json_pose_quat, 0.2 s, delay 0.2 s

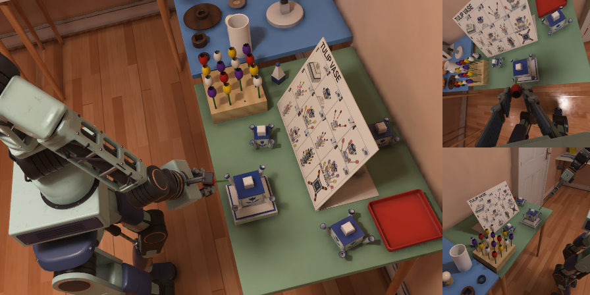R 357 -60 211, 37 42 -83, 20 -91 -37, 27. Base. Camera 407 -663 1212, 0 57 -82, 97 -19 -13
{"arm": {"position": [0.357, -0.060, 0.211], "rotation": [0.207, -0.954, -0.057, -0.207], "gripper": 0.027}, "base": [0.000, 0.000, 0.000]}

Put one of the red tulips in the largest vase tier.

{"arm": {"position": [0.342, -0.121, 0.164], "rotation": [0.232, -0.944, -0.007, -0.233], "gripper": 0.022}}
